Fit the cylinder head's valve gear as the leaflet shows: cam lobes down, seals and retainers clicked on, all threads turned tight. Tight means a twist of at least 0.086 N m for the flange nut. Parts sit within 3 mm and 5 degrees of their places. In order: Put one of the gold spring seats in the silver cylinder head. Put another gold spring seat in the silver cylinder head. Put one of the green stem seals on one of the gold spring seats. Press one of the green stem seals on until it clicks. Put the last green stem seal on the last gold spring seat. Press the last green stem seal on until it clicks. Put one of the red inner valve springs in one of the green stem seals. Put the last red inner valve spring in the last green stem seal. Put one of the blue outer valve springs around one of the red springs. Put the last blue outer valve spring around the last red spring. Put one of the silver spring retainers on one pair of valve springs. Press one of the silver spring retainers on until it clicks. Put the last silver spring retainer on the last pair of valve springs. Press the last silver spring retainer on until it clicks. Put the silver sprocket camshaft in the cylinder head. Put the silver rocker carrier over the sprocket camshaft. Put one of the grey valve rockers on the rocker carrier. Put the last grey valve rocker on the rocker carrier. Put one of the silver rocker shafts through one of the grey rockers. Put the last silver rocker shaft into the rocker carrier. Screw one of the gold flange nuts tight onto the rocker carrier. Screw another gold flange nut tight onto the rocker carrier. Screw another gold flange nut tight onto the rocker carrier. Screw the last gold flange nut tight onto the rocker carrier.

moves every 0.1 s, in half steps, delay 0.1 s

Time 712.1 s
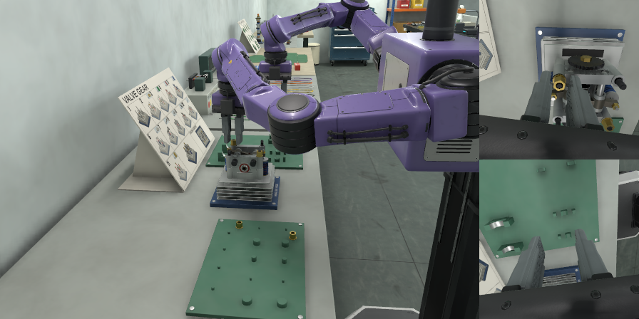C522 R526580554500600501599500485040e594516602 L494590499500600500596500473022e524553423

L502498499502368499500
L500498500502358499500e497460488
L499498498500356500500
L500500500500354500500e499460498
L500500500500354500500
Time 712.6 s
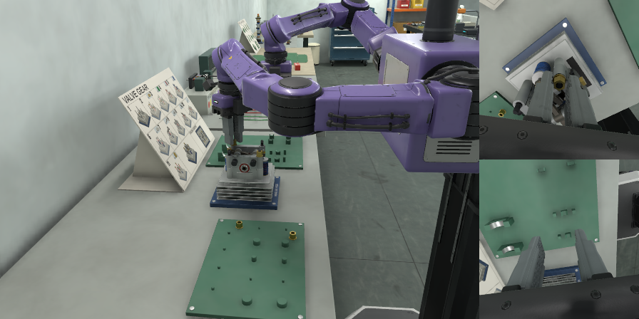C522 R526580554500600501599500485040e594517602 L494590499500600500575500567019e523545421

L500500500500354500500e502460499
L499500498500354500500
L500498500500354500500e505456502
L500498500500354500500
L500498500500354500500e508458503
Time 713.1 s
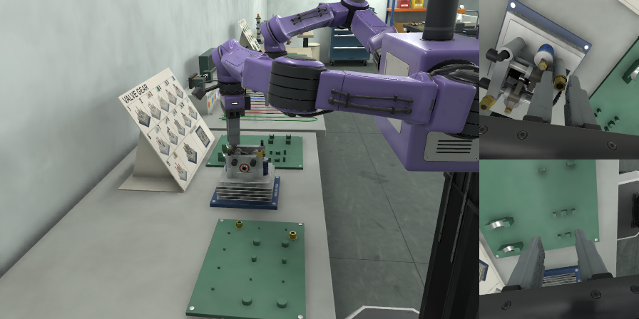C522 R526580554500600501599500485040e594516602 L494590499500600500473500596019e523535421

L500500500500354500500
L502500499500356500500e509460507
L500500500500356500500
L500498500500354500500e513458510
L500498500500354500500
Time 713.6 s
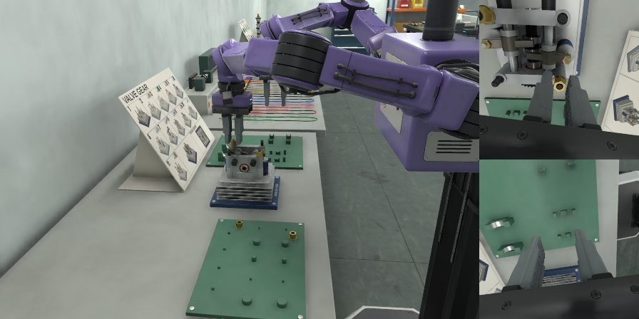C522 R526580554500600501599500485040e594516602 L494590499500600500402500518019e526525422

L500498500500354500500
L500500500500354500500e520456517
L500500500500354500500
L499500498500356500500e521462519
L499498498500356500500
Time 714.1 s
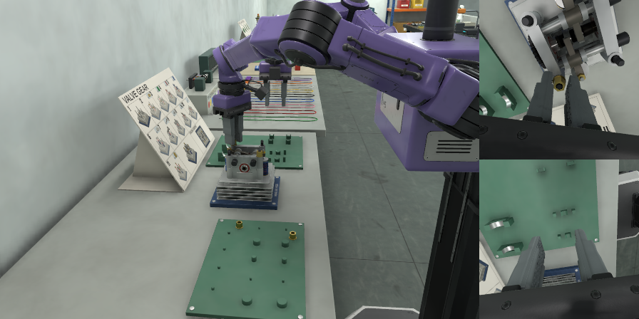C522 R526580554500600501599500485040e594516602 L494590499500600500441500419019e530515426

L500498500500356500500e526462526
L502500499500354500500
L500500500500354500500e530466531
L500500500500354500500
L500498500500354500500
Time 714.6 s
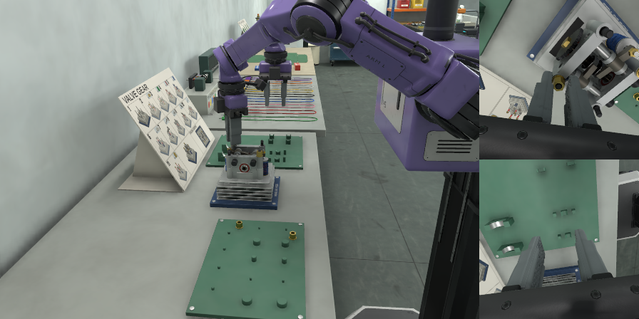C522 R526580554500600501599500485040e594516602 L494590499500600500546500411019e536506432

L500498500501364502500e532474534
L499498498501404502500
hold
hold
L500502500500498500500
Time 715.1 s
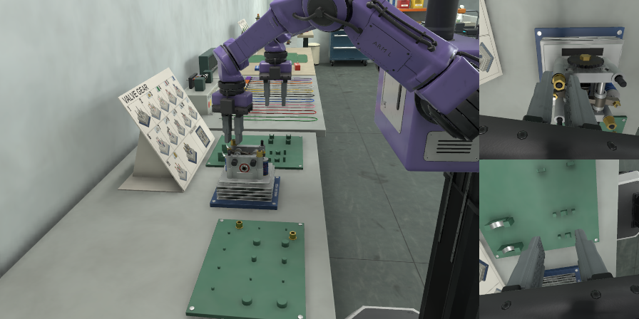C522 R526580554500600501599500485040e594516602 L494590499499600500594501467019e542501438

hold
hold
L502500499500506500488
L502500499500518500500
L502500499500558500500
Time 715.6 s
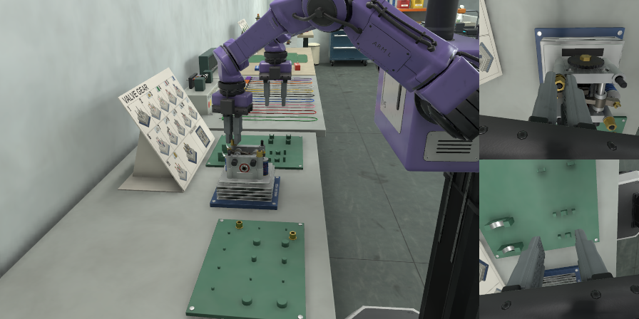C522 R526580554500600501599500485040e594516602 L494590499499600500594501466012e542501439

L502500499500602500500
L502500499499632498495e467528462
L502500499499644498500
L502500499499646498500
L502500499500646500500e465540465
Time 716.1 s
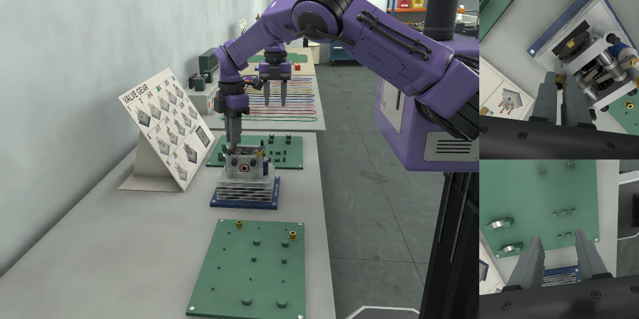C522 R526580554500600501599500485040e594516602 L494590499500600500538500408012e537505433

L502500499500646500500
L502500499499646498500
L502500499499648498500e473548472
L502500499499648498500
L502500499501646497500e476550475
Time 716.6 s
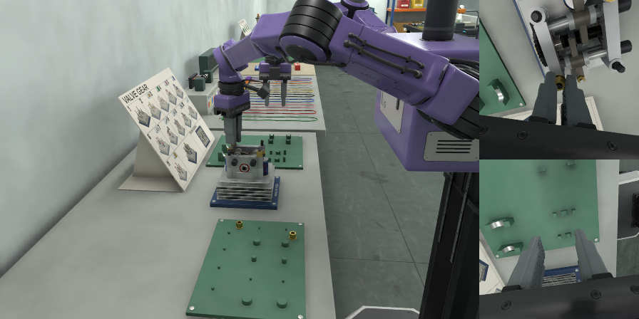C522 R526580554500600500599500485040e594516602 L494590499500600500433500426012e530514427

L501500497502646499500
L501500497500646500500e480550483
L501500497500646500500
L501500497500646500500e485550489
L501500497500646500500
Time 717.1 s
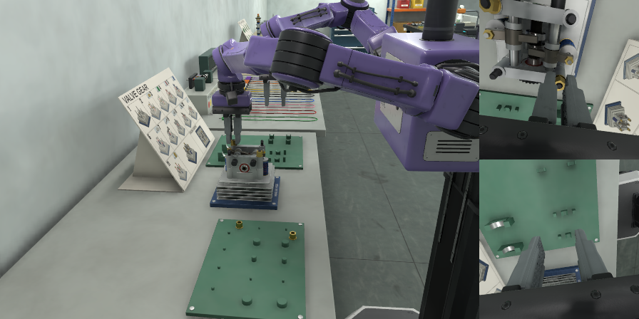C522 R526580554500600500599500485040e594516602 L494590499500600500404500527012e526524422

L501500497500646500500e489548494
L501500497500646500500
L501500497500646500500e491548499
L501500497500646500500
L499500498500646500500e494548502
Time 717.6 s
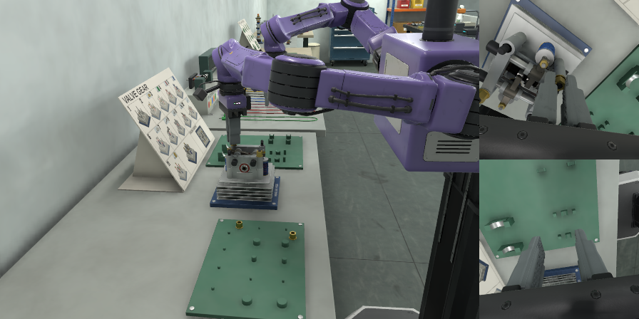C522 R526580554500600500599500485040e594516602 L494590499500600500483500598012e524534421

L499500498500648500500
L499500498500648500500e497546503
L499500498500646500500
L499500498500646500500e502548504
L499500498500644500500
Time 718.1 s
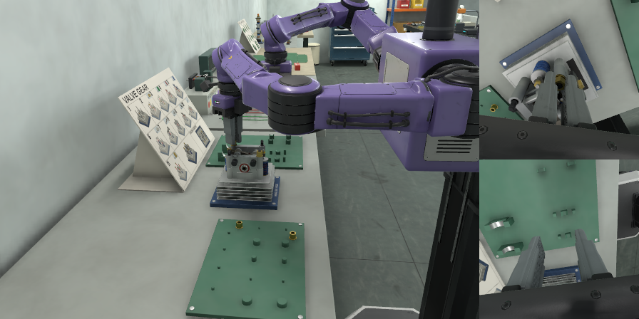C522 R526580554500600500599500485040e594516602 L494590499500600500581500558012e523544421

L499500498500628500500e503540507
L499500498500608500500
L499500498500580500500
L499500498500558500500e502518506
L500500500500534500500
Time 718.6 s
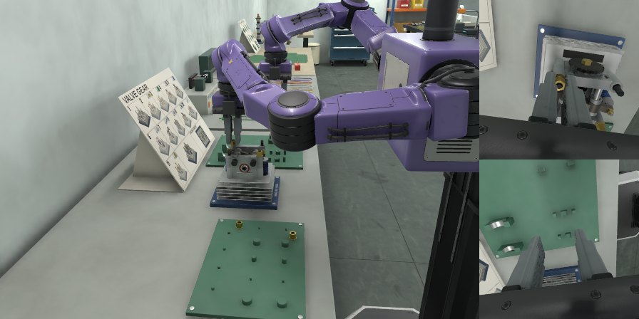C522 R526580554500600501599500485040e594516602 L494590499500600500598500478012e523552422

hold
hold
hold
L500500500500502500510
hold
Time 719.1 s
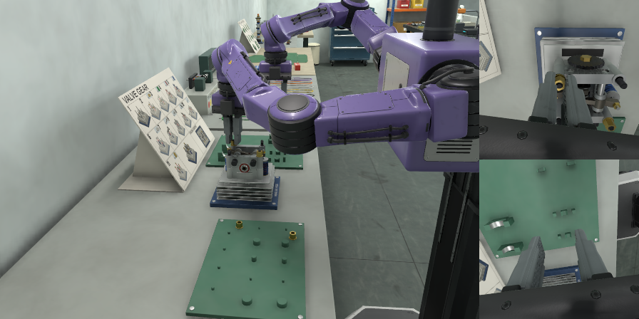C522 R526580554500600501599500485040e594516602 L494590499500600500595500468015e524553423

hold
L502500499
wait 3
L501478493500498500500
L500460485500492500500
L501458467500460500500e494462466
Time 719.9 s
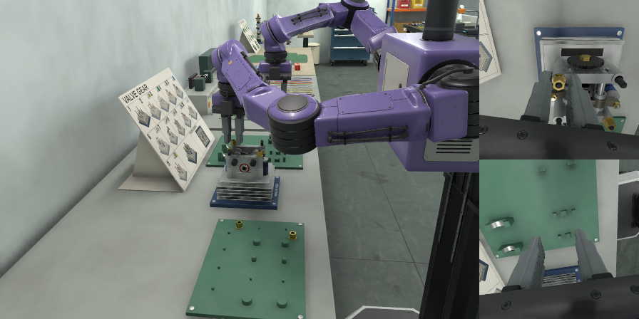C522 R526580554500600501599500485040e594516602 L494589499500600500595500468023e524553422

L502472449500424500500e496464443
L503488431500398500500e497468427
L504496422500388500500e502468417
Re500496500 L504500418499386498500e507466414
L504504418499386498500e511464419
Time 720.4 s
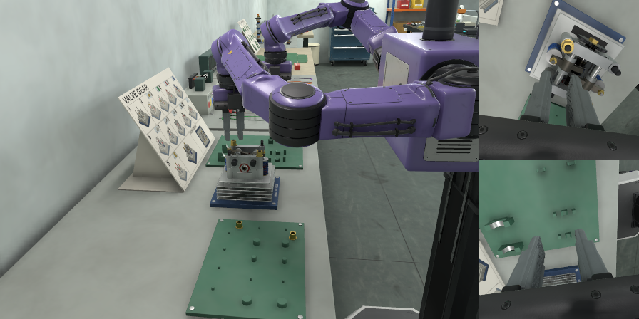C522 R526580554500600500599500485040e594516602 L494584488499600500598501522023e523545410

L505508420499386498500e517466421
L504514422500386500500e520470424
L504522427500386500500e522482428
Re499502503 L505530429500386500500
L504540433499388498500
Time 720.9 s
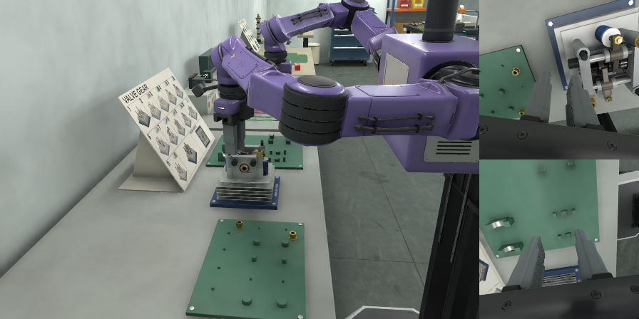C522 R526580554500600501599500485040e594516602 L495586470499600500546500589023e526538392

L504548438499388498500
L503552440499388498500
L503554440500386500500e524502453
L503554440500386500500e525506452
L503556440500388500500e525506457
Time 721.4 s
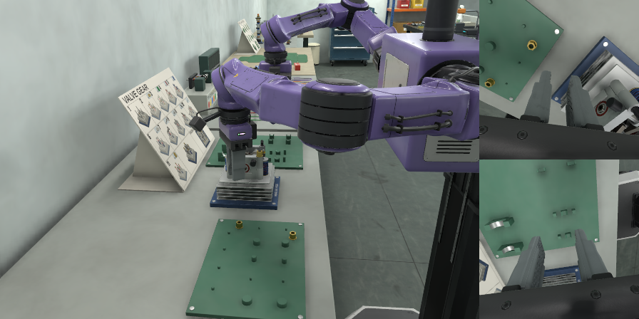C522 R526580554500600501599500485040e594517602 L496596456500600500462500592023e531537380

L504554442500394500500e525502461
L502546449500404500500e523502466
L503530466500436500500e515504479
L502514484500468500500
hold
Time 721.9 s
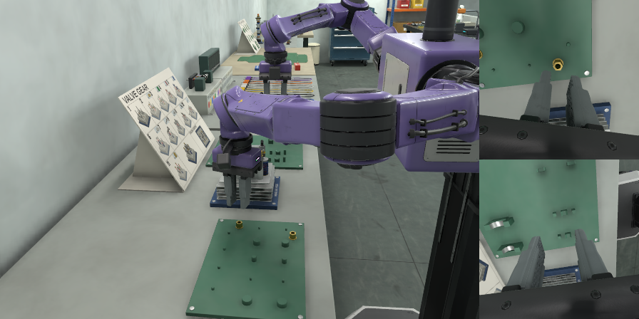C522 R526580554500600501599500485040e594517602 L496607444500600500409500541023e537538372

hold
hold
L500516500500526500500
L500532500500550500500
L500546500500562500500
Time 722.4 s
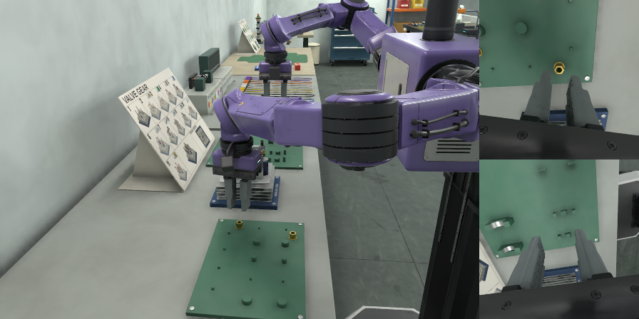C522 R526580554500600501599500485040e594517602 L496608444500600500408500540023e537539372

L500546500498556501500e496532502
L500542500500538500500e499530503
L500534500500518500500e500524500
L500522500
hold
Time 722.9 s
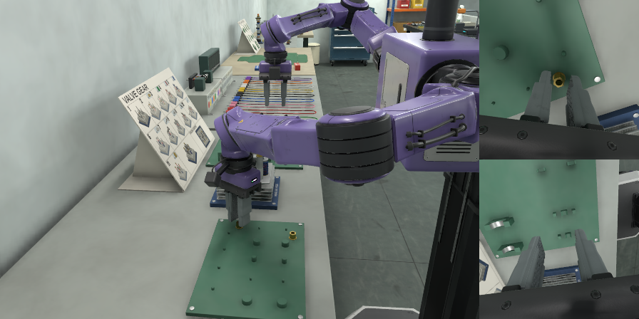C522 R526580554500600501599500485040e594517602 L496618444500600500428500570023e536545372

hold
hold
hold
L500498500500500500485
hold
hold
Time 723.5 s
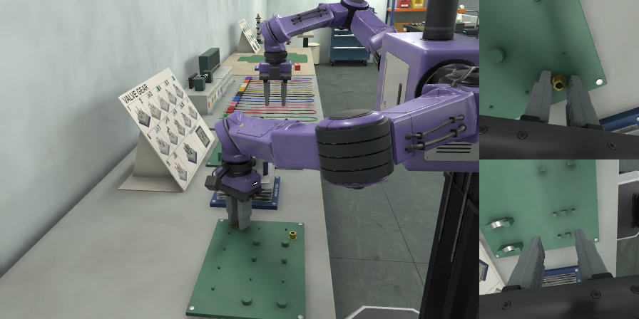C522 R526580554500600501599500485040e594516602 L497619444500600500428500570018e536545372

L500500500
hold
L500500500500500500495
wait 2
L500470500
L501438502
L503412507500496500500
L506408515500484500500e500456504
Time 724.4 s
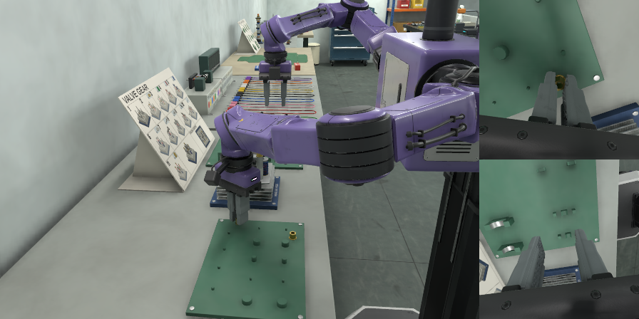C522 R526580554500600501599500485040e594516602 L496615444500600500429500570012e536543372

L508420525500450500500e494456516
L510436533499416498500e490452524
L511448541499392498500e487450531
L513454547500382500500
L517456551500380500500
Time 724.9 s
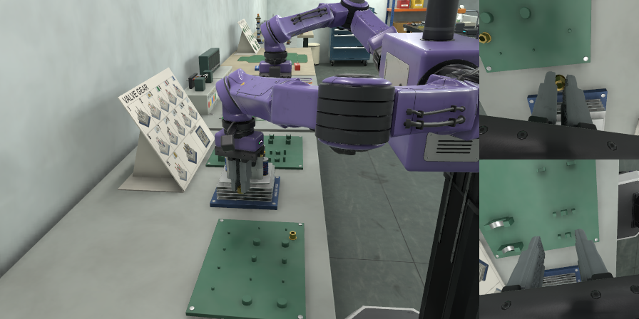C522 R526580554500600501599500485040e594517602 L498598450500600500406500534012e535533375

L517456551500380500500e493438544
L516458552502380499500e495440545
L516460552502380499500e499440548
L516464554500380500500e502438551
L517468556500380500500e505438559
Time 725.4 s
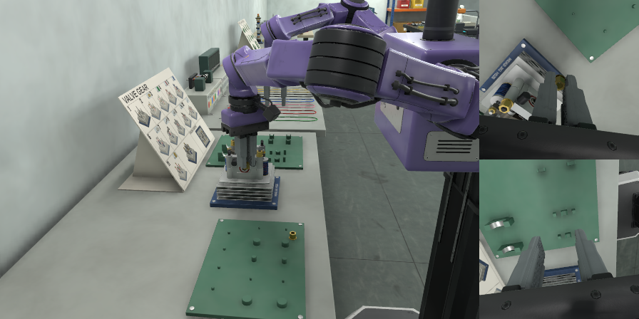C522 R526580554500600501599500485040e594516602 L502589461500600500416500446012e534519385

L519474559500380500500e507440562
L517480560500380500500e511440567
L518488562502380499500e514444570
L518494564502380499500e517448575
L521498565500380500500e520452578
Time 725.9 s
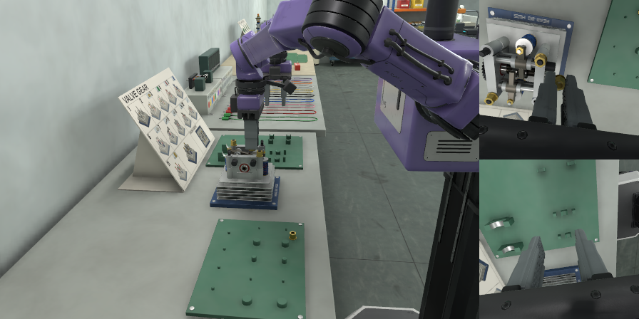C522 R526580554500600501599500485040e594517602 L506583474500600500492500400012e536505399

L521498565500380500500e524454583
L521500565501380502500e530458585
L519500566501380502500e534462586
L520502563501384502500e543464591
L519502559500394500500e559460599
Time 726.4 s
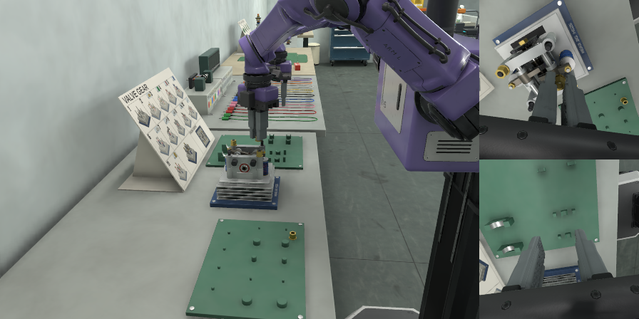C522 R526580554500600501599500485040e594517602 L510583489500600500575500433012e541495418

L513504540500426500500e553468580
L504506520e535482548
L500508504
hold
L499504498
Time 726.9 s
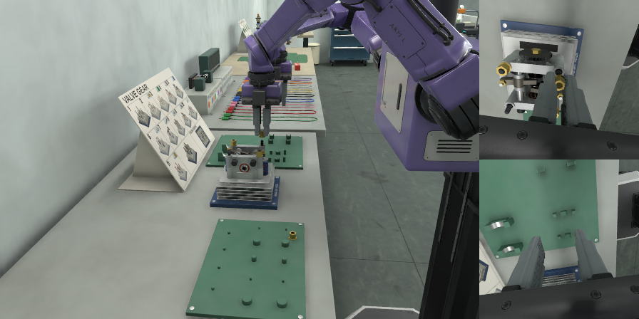C522 R527580554500600501599500485040e594517602 L513584497500600499598500478012e550490433

hold
hold
hold
hold
L501502497
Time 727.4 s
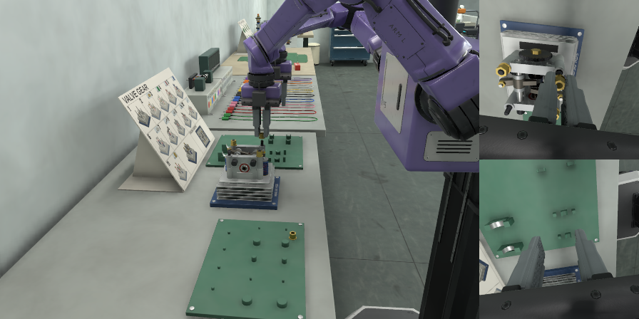C522 R526580554500600501599500485040e594517602 L513585497500600500597500478012e550490433

L501506497
L500510500
L500512500
L500514500
L500516500
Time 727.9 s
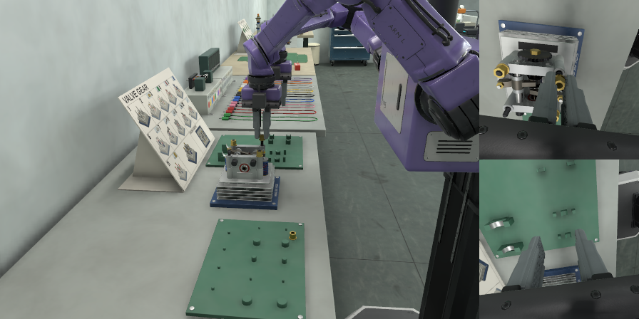C522 R526580554500600501599500485040e594517602 L513586496500600500597500478012e550491433

L500514500
L500512500501500502500
hold
hold
hold
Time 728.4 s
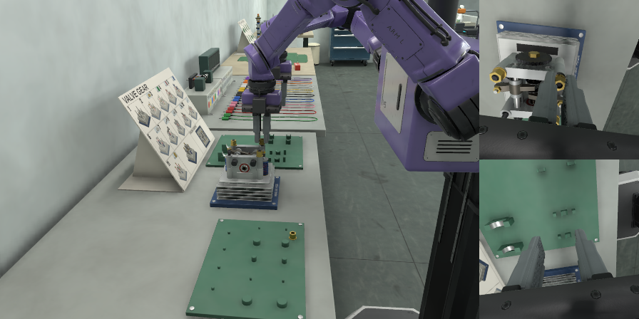C522 R526580554500600501599500485040e594517602 L513589497500600500597500478012e549491434

L499502498500534500500
L499502498500572500500
L502502499500610500500e457528460
L502502499499630498500
L502504499499642498500
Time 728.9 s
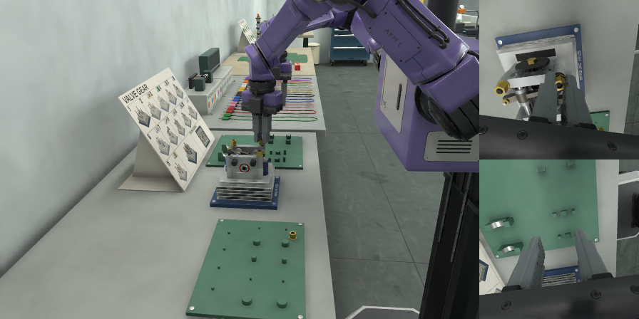C522 R526580554500600500599500485040e594517602 L513589497499600500584501446012e546493431

L502504499501646497500e448550455
L502502499499648498500
L501502497499648498500e452560459
L501502497499648498500
L501502497499648498500e460562467
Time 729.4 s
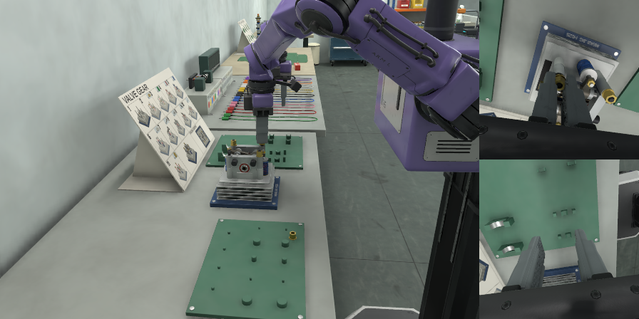C522 R526580554500600500599500485040e594517602 L513589497500600500490500400012e536503422

L501504497500648500500
L501504497500648500500e468562475
L501504497499648498500
L501504497499648498500e475564482
L501502497499648498500
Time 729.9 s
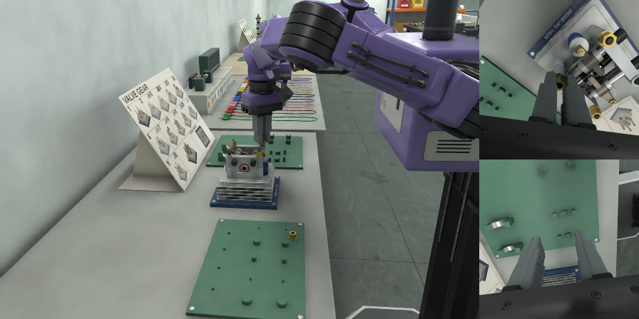C522 R526580554500600500599500485040e594517602 L513589497500600500406500466012e528516416

L501504497500648500500e479564487
L501504497500648500500
L501504497500648500500e484564494
L501504497500648500500
L499504498500648500500e490566496
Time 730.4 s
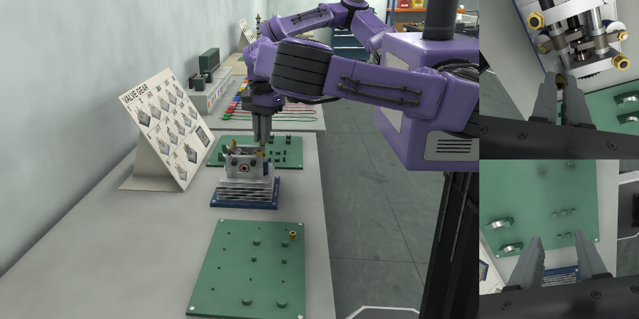C522 R526580554500600501599500485040e594516602 L513589497500600500428500570012e524528414

L499504498500648500500
L499504498500648500500e494566500
L499504498500648500500
L499504498500648500500e499562503
L499504498500648500500e501564508
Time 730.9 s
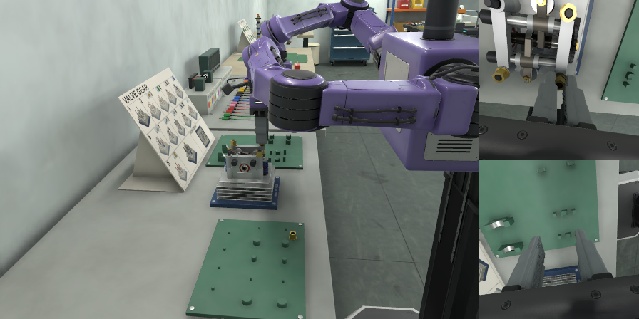C522 R526580554500600501599500485040e594516602 L513589497500600500532500595012e523541413

L499504498500648500500
L499504498500648500500e505560511
L499504498500648500500
L499504498500648500500e509562516
L499504498500640500500
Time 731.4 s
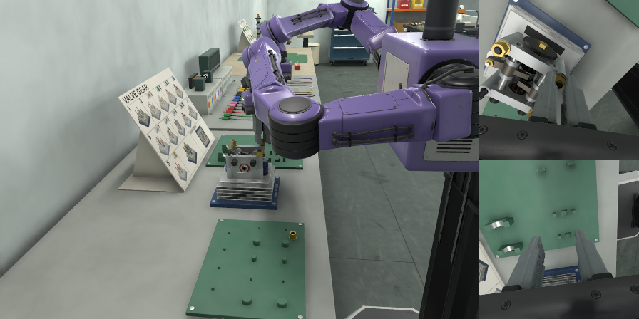C522 R526580554500600500599500485040e594517602 L513589497500600500599500513012e523553415

L499504498500598500500
L499504498500552500500
hold
hold
hold
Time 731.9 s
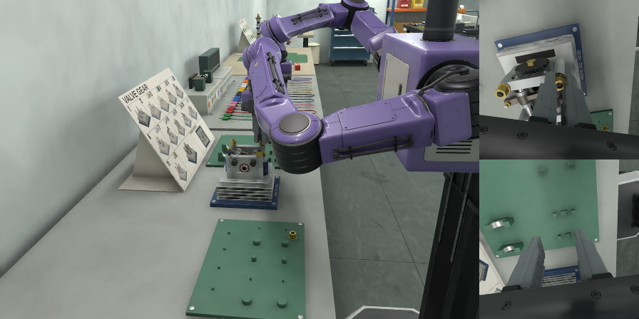C522 R526580554500600501599500485040e594517602 L513589497500600500586500449012e524560418

L499502498500494500510
L499502498500482500507
L499502498500442500500e497486493
L500500500500400500500
L502500499500368500500e492454486
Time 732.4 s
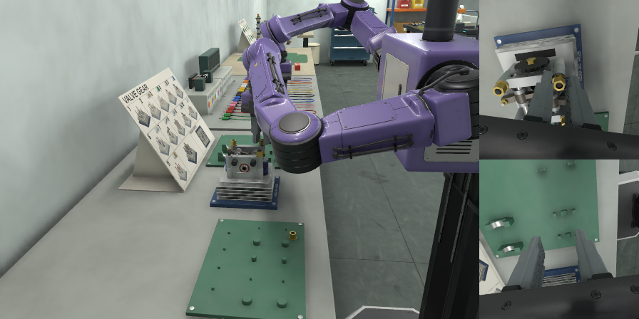C522 R526580554500600501599500485040e594517602 L513590496500600500592500460019e524559417

L500498500500358500500
L500498500500354500500e495448487
L500498500500354500500
L500500500500354500500e496450491
L499500498500356500500
